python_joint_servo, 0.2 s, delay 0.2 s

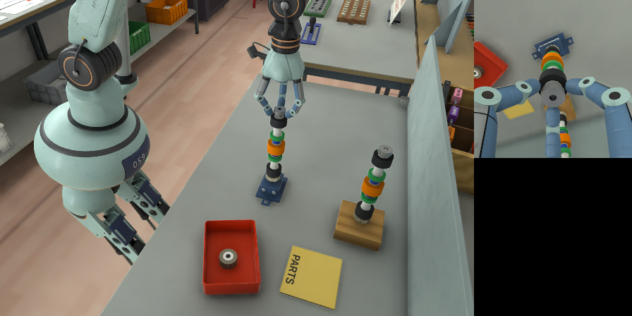R joints -2 14 94 0 63 -35, 477 16 270, 1 1 -100, 80 61 1, 35, tips 0 -26 147, 22 13 147, -22 13 147. Torso joints 267. Base. Camera 621 -718 745, -25 72 -65, 94 33 1
arm.servo_j([-0.032, 0.244, 1.648, 0.001, 1.095, -0.619])
arm.gripper.move(0.035)
arm.move_thumb(0.000, -0.026, 0.147)
arm.move_index(0.022, 0.013, 0.147)
arm.move_middle(-0.022, 0.013, 0.147)
torso.move(0.267)
base.move(0.000, 0.000, 0.000)

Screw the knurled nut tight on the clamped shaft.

arm.servo_j([-0.034, 0.249, 1.641, -0.004, 1.105, -1.464])
